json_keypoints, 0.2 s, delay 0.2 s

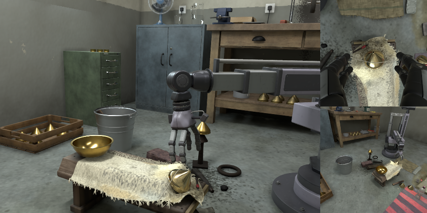R 705 1 318, -11 12 -99, 73 68 0, 108, tips 19 -62 147, 18 62 147, -18 61 147, -18 -62 147. Camera 1055 792 662, -29 -93 -21, -96 29 3
{"arm": {"points": [718.5, -13.5, 436.0, 658.0, -42.7, 317.8, 751.9, 44.0, 317.4], "thumb": [18.6, -62.3, 146.6], "index": [18.4, 61.5, 146.7], "middle": [-18.4, 61.4, 147.1], "ring": [-18.4, -62.2, 146.9]}}

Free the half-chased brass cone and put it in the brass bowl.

{"arm": {"points": [718.5, -13.5, 402.4, 657.8, -42.9, 284.2, 752.1, 44.2, 283.8], "thumb": [18.6, -62.5, 146.6], "index": [18.4, 61.9, 146.7], "middle": [-18.4, 61.7, 147.1], "ring": [-18.4, -62.5, 146.8]}}
